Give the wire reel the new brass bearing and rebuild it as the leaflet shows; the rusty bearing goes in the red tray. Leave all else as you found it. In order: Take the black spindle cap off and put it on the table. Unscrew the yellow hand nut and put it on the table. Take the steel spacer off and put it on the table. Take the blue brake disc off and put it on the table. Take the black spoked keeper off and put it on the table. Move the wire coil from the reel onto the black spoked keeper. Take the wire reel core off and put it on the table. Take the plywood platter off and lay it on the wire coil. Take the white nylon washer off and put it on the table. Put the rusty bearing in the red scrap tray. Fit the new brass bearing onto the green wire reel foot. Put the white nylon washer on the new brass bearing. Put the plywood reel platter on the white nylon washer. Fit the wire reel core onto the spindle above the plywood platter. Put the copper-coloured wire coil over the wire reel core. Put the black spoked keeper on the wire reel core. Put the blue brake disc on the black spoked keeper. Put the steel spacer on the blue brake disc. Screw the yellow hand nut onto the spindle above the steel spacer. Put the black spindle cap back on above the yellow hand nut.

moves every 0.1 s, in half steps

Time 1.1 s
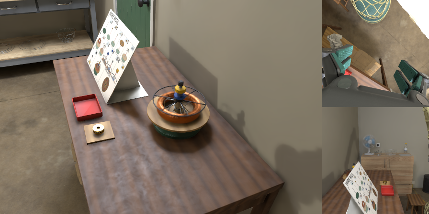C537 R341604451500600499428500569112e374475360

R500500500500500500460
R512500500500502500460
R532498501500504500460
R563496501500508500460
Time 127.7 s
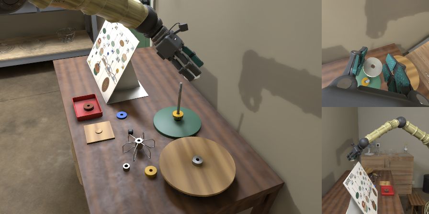C537 R532607453574565482476500403053e433522369

R498508500
hold
hold
R498498502
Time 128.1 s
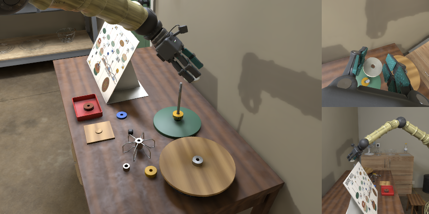C537 R532609453574565482476500403053e433522369

hold
hold
hold
R485506504
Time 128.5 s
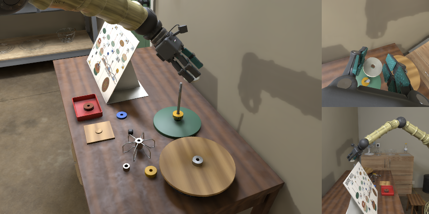C537 R531609453574565482476500403053e433522369

R471512508
R460518510
R460524510
R475524506
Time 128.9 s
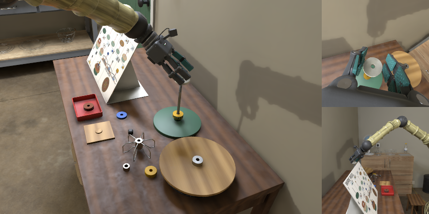C537 R523613455574564482476500403053e430520372

R490522502
R498518500
R500514500
hold
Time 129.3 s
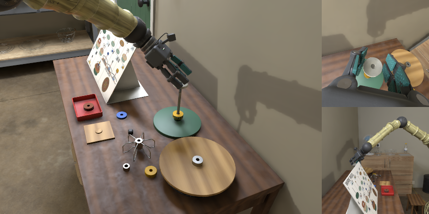C537 R523617455574565482476500403053e430522373

hold
hold
hold
hold
R498518500e506510501
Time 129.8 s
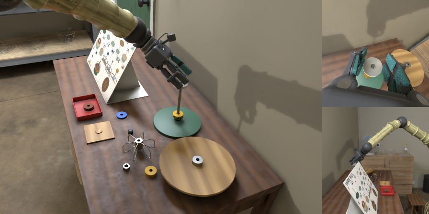C537 R523617455574565482476500403053e430522373

R498540500e509520507
R500564500e508530515
R500576502e509540520
R498584502e509544522
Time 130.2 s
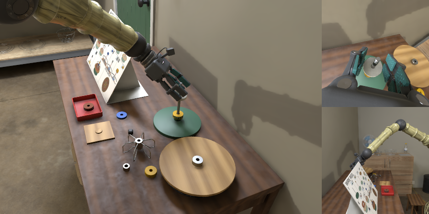C537 R523632455574564482476500403053e432529376

R498582500e509544522
R498574502e509542520
R498564502e508538517
R498546500e505526509
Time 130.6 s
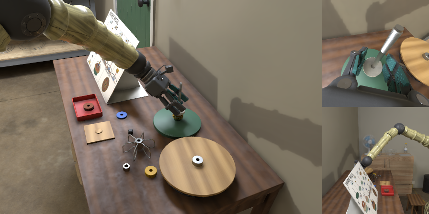C537 R523648455574565482476500403053e433538381

R498524500500500500517
R498508500500500500500
hold
hold
